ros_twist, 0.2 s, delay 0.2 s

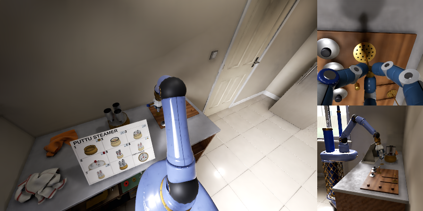R 603 -155 150, 26 -6 -96, 88 -41 26, 8, tips 0 -12 146, 10 6 147, -11 6 147. Base. Camera 16 115 785, 66 -31 -68, -42 -91 0

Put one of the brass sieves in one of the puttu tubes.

twist: {linear: {x: 0.046, y: 0.129, z: 0.094}, angular: {x: -0.05, y: -0.55, z: 0.14}}
gripper: {position: 0.000}
thumb: {thumb_x: 0.000, thumb_y: 0.000, thumb_z: 0.000}
index: {index_x: 0.000, index_y: 0.000, index_z: 0.000}
middle: {middle_x: 0.000, middle_y: 0.000, middle_z: 0.000}
cmd_vel: {linear: {x: 0.000, y: 0.000}, angular: {z: 0.00}}
